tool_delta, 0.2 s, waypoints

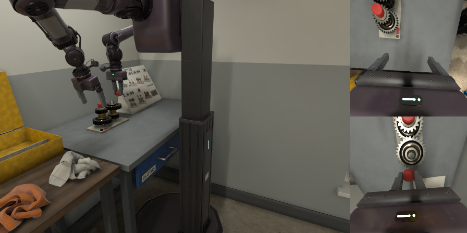R -322 270 1212, 1 100 0, -89 1 46, 30. L -360 249 932, 13 96 26, 89 0 -46, 109. Base. Camera 1237, 0 32 95, 100 1 0

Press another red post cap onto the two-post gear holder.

R531508503500500500470 L489520497500500500501 B500500500
